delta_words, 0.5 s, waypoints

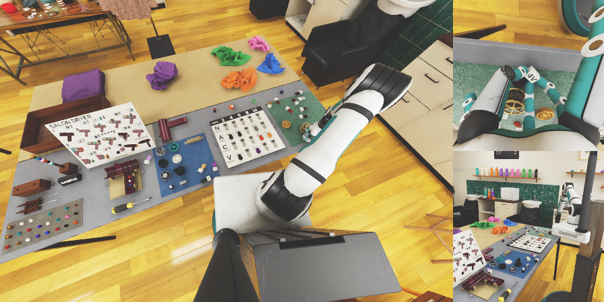R 542 857 493, 0 100 0, -89 0 46, 23, tips 0 -14 149, 112 -37 129, 12 21 147, -10 17 146, -112 -37 129. Base. Camera 1688, 0 90 43, 100 0 0

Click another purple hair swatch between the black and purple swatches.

R left 70 up 46 near 14 cw 23 close 15t500526484i500500500m491482490r508482489l500500500
